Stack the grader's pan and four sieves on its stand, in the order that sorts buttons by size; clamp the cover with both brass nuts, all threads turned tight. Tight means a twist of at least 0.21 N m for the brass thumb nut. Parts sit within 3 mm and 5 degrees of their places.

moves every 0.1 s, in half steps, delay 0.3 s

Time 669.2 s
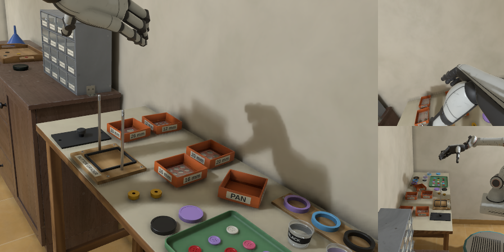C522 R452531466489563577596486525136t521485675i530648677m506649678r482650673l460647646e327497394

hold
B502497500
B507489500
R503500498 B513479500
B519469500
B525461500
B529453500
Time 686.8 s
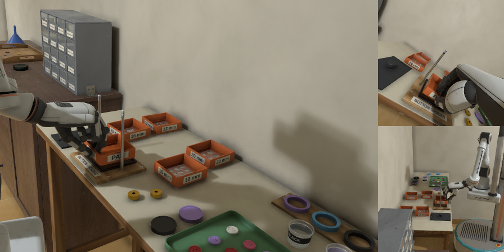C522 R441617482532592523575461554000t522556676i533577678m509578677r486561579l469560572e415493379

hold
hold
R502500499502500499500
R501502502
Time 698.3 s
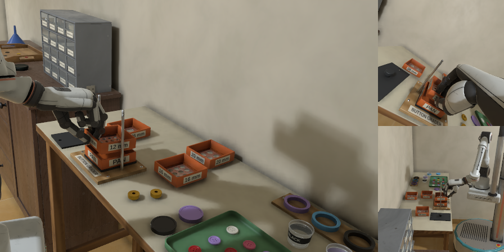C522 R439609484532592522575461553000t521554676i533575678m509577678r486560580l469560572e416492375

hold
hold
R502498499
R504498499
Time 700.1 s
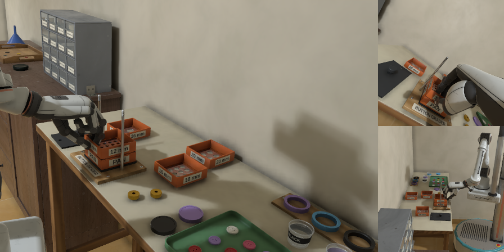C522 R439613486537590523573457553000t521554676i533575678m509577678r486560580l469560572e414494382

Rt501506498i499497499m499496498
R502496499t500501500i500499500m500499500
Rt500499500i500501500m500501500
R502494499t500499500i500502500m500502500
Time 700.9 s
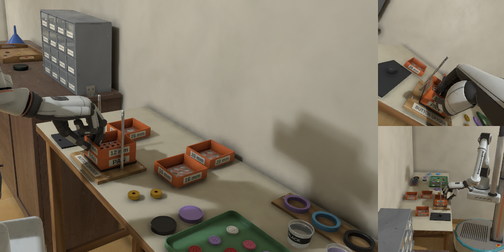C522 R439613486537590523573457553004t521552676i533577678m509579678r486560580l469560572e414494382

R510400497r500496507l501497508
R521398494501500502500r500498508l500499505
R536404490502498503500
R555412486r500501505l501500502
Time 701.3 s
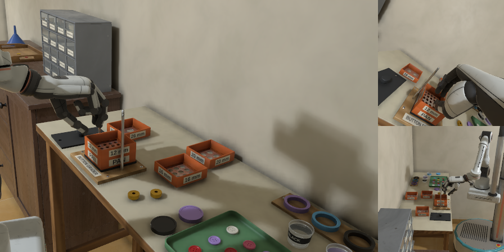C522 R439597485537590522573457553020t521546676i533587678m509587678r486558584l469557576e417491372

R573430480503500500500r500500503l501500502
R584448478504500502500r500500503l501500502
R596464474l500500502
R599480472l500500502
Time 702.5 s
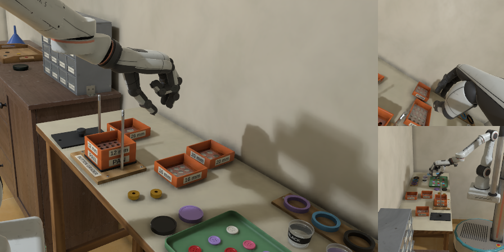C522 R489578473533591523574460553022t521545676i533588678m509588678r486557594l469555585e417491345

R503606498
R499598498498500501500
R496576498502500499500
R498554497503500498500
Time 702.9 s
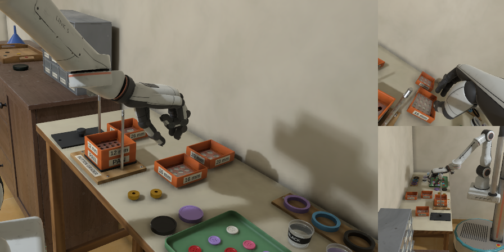C522 R494600471530593520576464554022t521545676i533588678m509588678r486557594l469555585e421490358

R498528497503498498500
hold
hold
hold
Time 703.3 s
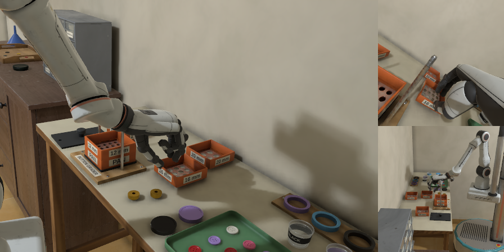C522 R494615471531593521576463554022t521545676i533588678m509588678r486557594l469555585e426491371

hold
hold
hold
R498500497
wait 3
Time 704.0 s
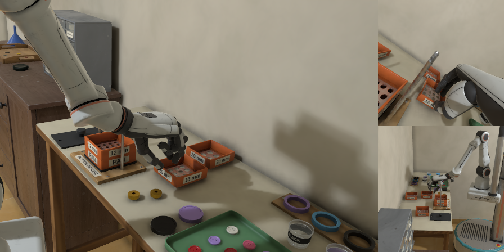C522 R494615471531593521575462554022t521545676i533588678m509588678r486557594l469555585e427491372

R501516502
R500532503501500502500
R500536503
R500530500
R500518497
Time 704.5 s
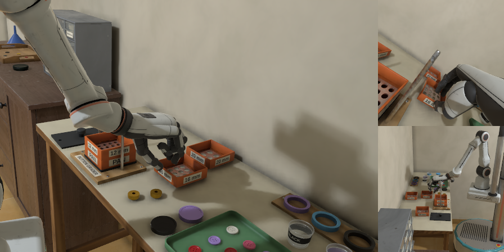C522 R494617471531593522575462554022t521545676i533588678m509588678r486557594l469555585e427492374

R500504497
hold
hold
R499500498t500505500i500494500m500494500
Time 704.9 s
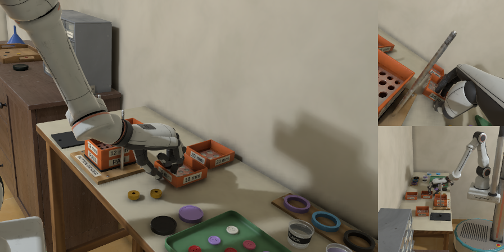C522 R494624472531593522575462554022t521545676i533588678m509588678r486557594l469555585e430493380

R500502497
Ri500494500m500494500
Rt500504500i500494499m500494499
Rt500504500i500494500m500494500
Rt500504500i500495500m500494500
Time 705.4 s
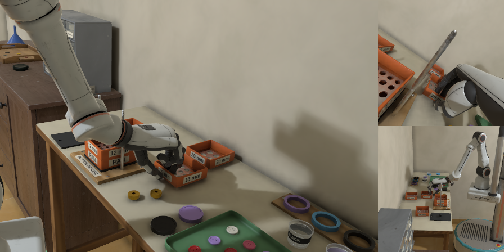C522 R494624472531593522575462554014t521549677i534583678m509584678r486557594l469555585e430493380

Rt500504500i500495500m500501500
Rt500502499i500498499m500498499
Rt501508497i499497498m499495497r500500497l501501497
R499496498t501513495i498494497m499492496r500500496l501501496
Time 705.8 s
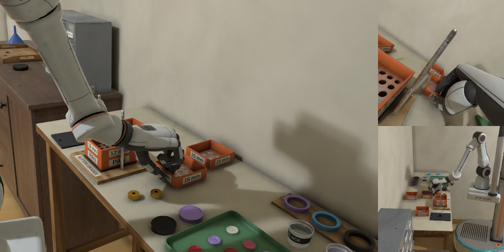C522 R494624472531593522575462554004t521552677i534577678m509578678r486557594l469555585e430493380

R500476500497500500500t501514496r500500496
R500452500497502500500t501513496i499494498r500500496l501501496
R493424500r500500496
R486402501502500499500r500500496l501501497
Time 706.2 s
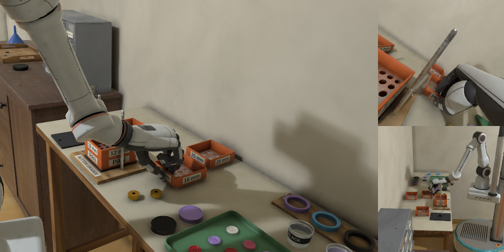C522 R494624472530593522575463554001t521554676i533576678m509577678r486557591l470556582e430493380

R477394503505498496500i498493497r500501496l500501497
R466394506505498496500
R455396507505500496500r499501496l500501497
R444404510505500496500
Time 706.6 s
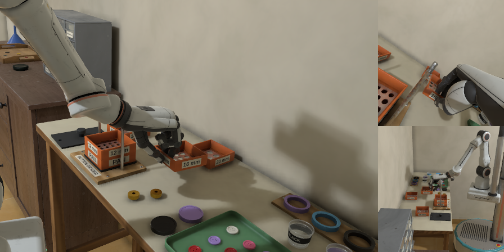C522 R493612472531593520576463554000t521555676i534576678m509577677r486557587l470557578e424490367

R433410511503500498500r499501497l500501497
R427418513502500499500
R420426514r500502498
R414434516
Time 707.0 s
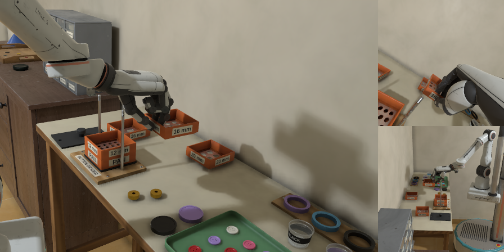C522 R484589474533591524575459552000t521555676i533576678m509577677r486558583l470558575e419490350

R406446519500498503500
R402464520499498506500m500494498r499502499
R408504518498498507500
R421546515494498505500
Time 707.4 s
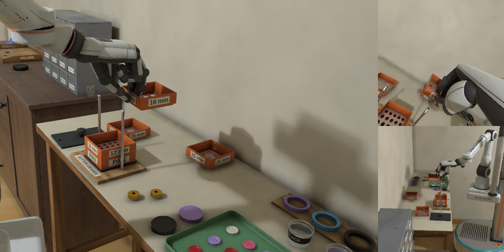C522 R465571477535590525574457552000t521555676i533576678m509577677r486560580l469559572e421491343

R447580510494500502500
R474600505496502501500
R492606499
R498602497498500501500
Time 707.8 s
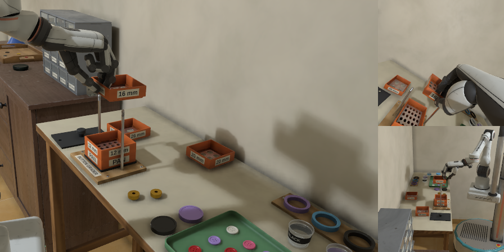C522 R447569481532592525575460553000t521555676i533576678m509577678r485561580l469559572e423490349

R500580497
R500556497501498502500
R500524497
hold
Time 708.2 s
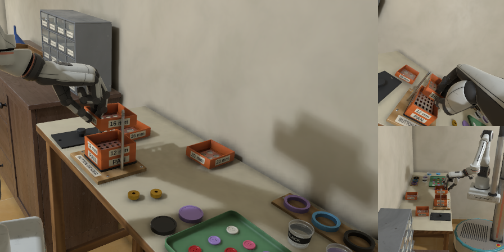C522 R441593482532592521575462553000t521555676i533576678m509577678r485561580l469559572e419490363

hold
hold
hold
hold
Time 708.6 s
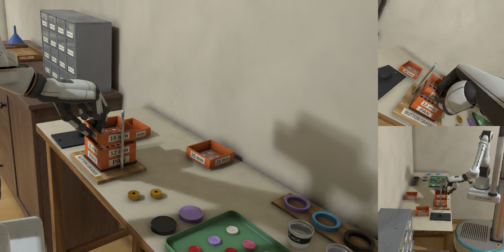C522 R441601482531592522575462554000t521555676i533576678m509577678r485561580l469559572e418490367

R503496500
hold
Rm499493496
R500498497502500499500
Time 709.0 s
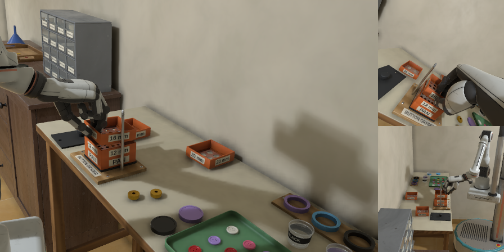C522 R441601482531593522575462554000t521555676i533576678m509577678r485561580l469559572e418490367

hold
R500502500502500499500
R498508501502500496500
R497510500502500493500
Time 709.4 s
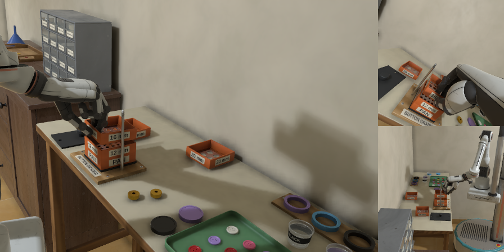C522 R441601482531592522575462554000t521555676i533576678m509577678r485561580l469559572e418490367

R499512498502500493500
R500512500501500494500
R502510499
R502508499
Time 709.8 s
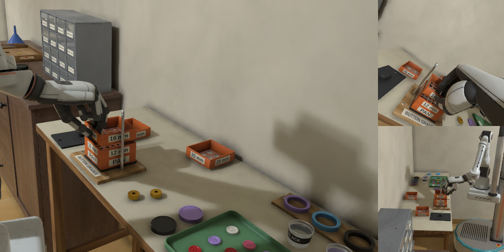C522 R441603483534591523574459553000t521555676i533576678m509577678r485561580l469559572e418491370

R500508497
R500508497
hold
hold
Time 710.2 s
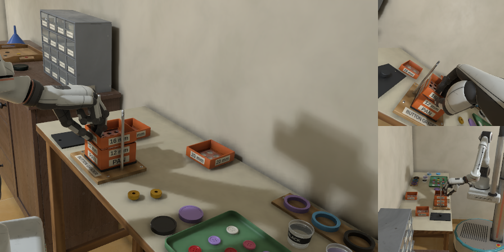C522 R441605483536590523573457553000t521555676i533576678m509577678r485561580l469559572e417491373

R502490499
R502482499
R500476497
R500478497
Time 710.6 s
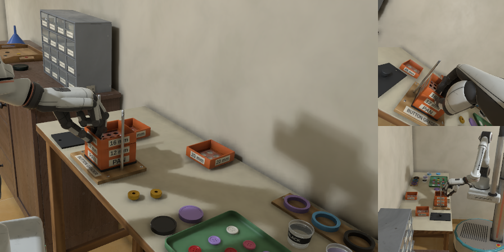C522 R441606483536590523573457553000t521555676i533576678m509577678r485561580l469559572e416491374

R500486500
hold
hold
hold
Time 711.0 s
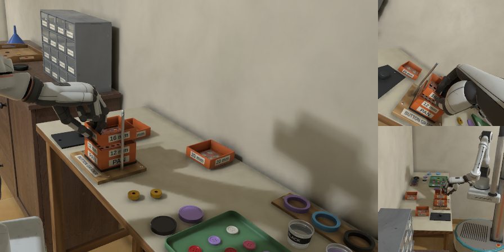C522 R441603483536590523573457553000t521555676i533576678m509577678r485561580l469559572e417491371

hold
hold
hold
R500500497
hold
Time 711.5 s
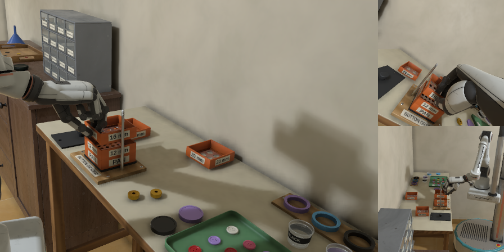C522 R441602483536590523573457553000t521555676i533576678m509577678r485561580l469559572e417491371

hold
hold
R502502499500496503500
R503508498499494506500
R503512498
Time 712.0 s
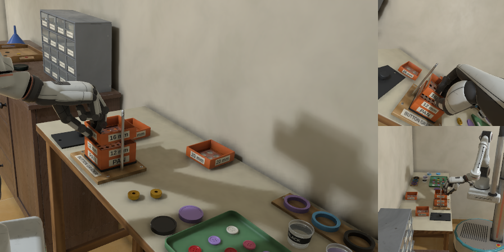C522 R441602483536590523573457553000t521555676i533576678m509577678r485561580l469559572e417491371

R502512499500498503500
R502510499
R500508497
R500504497
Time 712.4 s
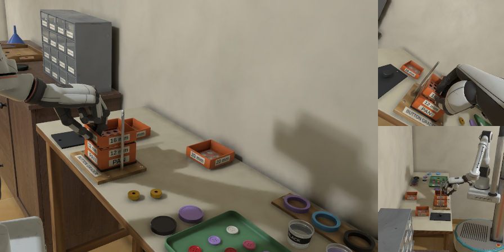C522 R441605483533592523573460556000t521555676i533576678m509577678r485561580l469559572e418491370

hold
hold
hold
Rt500507498i499497499m500497499
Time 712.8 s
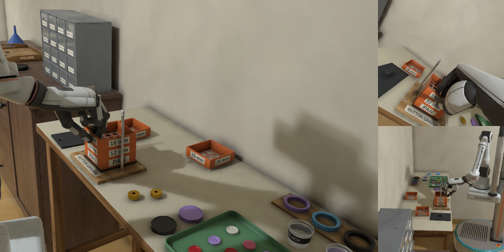C522 R441606483532592523573460556000t521555676i533576678m509577678r485561580l469559572e418491371

Rt500499500i500499500m500499500l500500501
Ri500501500m500501500l500500501
R500494500t500498500i500501500m500502500l501500500
R502478499t500498500i500502500l501500500
R503456500497500500500t500498500i500503500m500503500
R510430500500500500500t500493500i500509500m500509500r501497504l501498503
R522412503503498500500t500494500r500498504l500499505
R543410507507498500500i500506500r500497509l500498504
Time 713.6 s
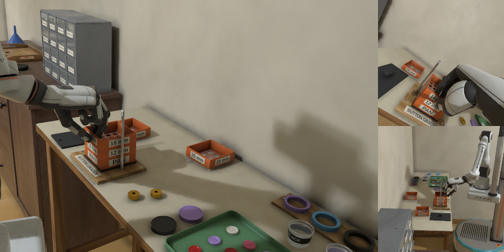C522 R441604483532592523573460556005t521552676i534578678m509579678r485561580l469559573e418491370

R563420513506500498500r500500506l501498508
R583446517505502496500i500501500r500499504
R597470521r500500503l501499506
R604494524502500496500r500500503
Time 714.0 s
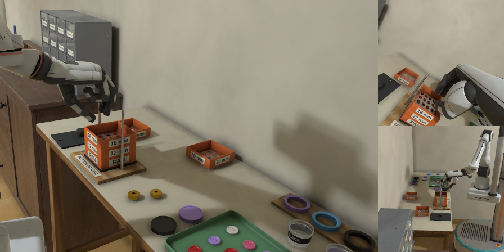C522 R446587484532591525572459556020t521546676i534587678m509587678r486558585l468558577e421490358

R605506523504500495500r500500503
R605514523r500500503
R605518523r500499502
R604522521503500498500
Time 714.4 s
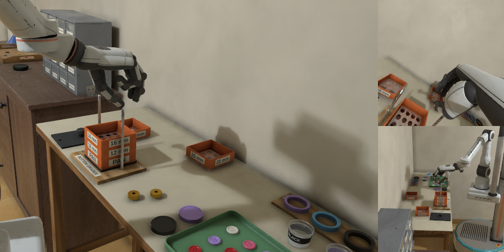C522 R466580489533591526571458556021t521545676i534587678m509588678r486558591l469555584e421490357

R600524519
R600532519
R590544519502500499500
R579564518500500500500
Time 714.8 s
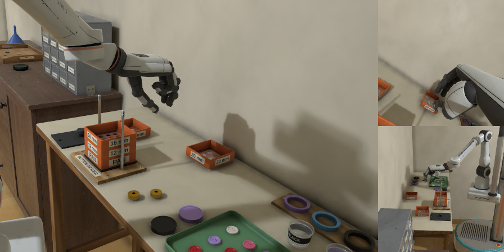C522 R490583494534590527571456556021t521545676i534588678m509588678r486557594l470555585e423490367

R565580513498502501500
R544592509498502501500
R524590505498500501500
R510576500
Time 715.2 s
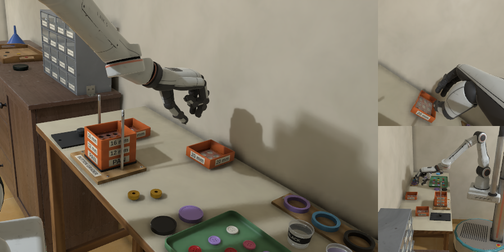C522 R510593499534590527571457556021t521545676i534588678m509588678r486557594l470555585e431493380

R502558499504500499500
R498530497
R498510497502500499500
hold
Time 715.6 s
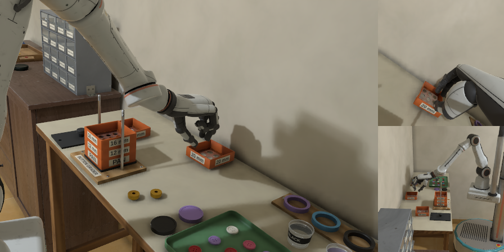C522 R517611500532591525572459557021t521545676i534588678m509588678r486557594l470555585e439499392

hold
R497514500
R496532501499500498500
R497538500
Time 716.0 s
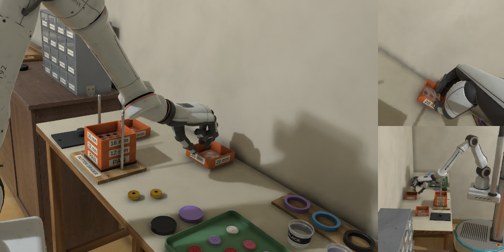C522 R517615500533591526571458556021t521545676i534588678m509588678r486557594l470555585e441500395

R498532497
R498516497502500499500
R499502498
hold
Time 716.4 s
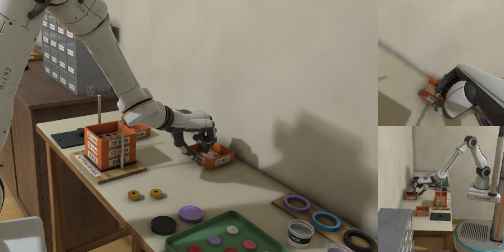C522 R517621501534591526571458556021t521545676i534588678m509588678r486557594l470555585e442503398

hold
R499500498t500504500i500496500m500495500
hold
R500500497i500495500m500494500
Rt500503500i500495500m500494500
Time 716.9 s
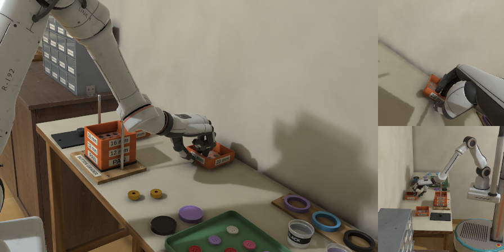C522 R517624501534590526571457556021t521545676i534587678m509588678r486557594l470555585e443504400

Rt500503500i500495500m500494499
Rt500503500i500495500m500494499
Rt500503501i500495500m500501500
Rt500499500i500495500m500502500
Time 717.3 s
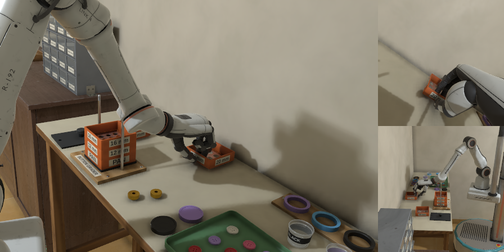C522 R517624501534590526571457556009t521550676i534581678m509580678r486557594l470555585e443504400

Rt500502499i500499499m500498499
R499496498t501508497i499497498m500494498r500501497l501500497
R497478500498502501500t501514495i498496497m500492497r500500496l501501496
R497454500t501514496i498495498r500500496
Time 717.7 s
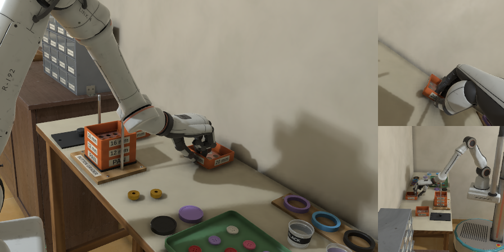C522 R517624501534590526571457556005t521552677i534576679m509579678r486557594l470555585e443504400

R492426496i499494498m499493497r500500496l501501496
R485408494r500500496
R473400491503500498500r500501496l501501497
R460400488r500501496l500501497
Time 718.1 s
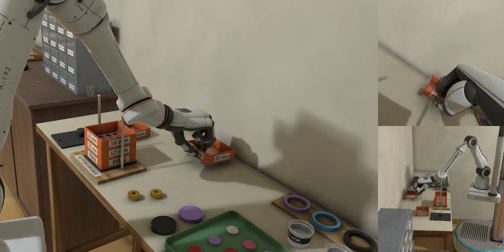C522 R517618501534591525572458556001t522554676i533577677m509577677r486557589l470556581e441502398

R445410484502500496500
R431420482502502496500r500501496l500501497
R420432478
R412442477502502499500r499501497l500501497
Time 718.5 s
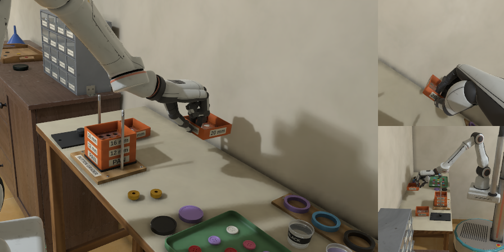C522 R511599499535590527571456555001t522554676i534576678m509576677r486558585l470558577e433495384

R406454476499502498500
R403462476496504501500r499502498
R402468474
R402468474495502504500
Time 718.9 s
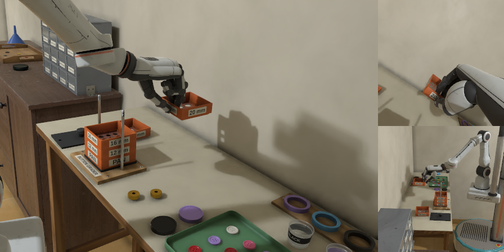C522 R491582494538588528571453553001t522554676i534576677m509576677r486559581l469559573e424491370

R402468474496502505500
R402468474
R401472473498500507500
R402482474499498508500
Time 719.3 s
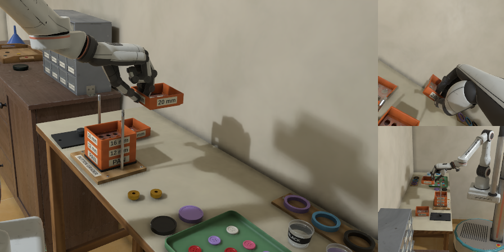C522 R472576490538589525572455552001t522554676i534576677m509576677r485560580l469559572e421490359

R416518479498498507500
R434556483495500506500
R463584491492502503500
R489590496
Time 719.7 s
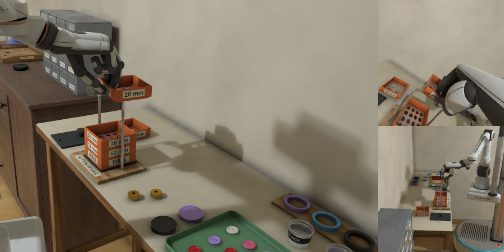C522 R448571484534590526574457552001t522554676i534576677m509576677r485560580l469559572e422490351

R499578498
R502550496
R501526494
R500506497
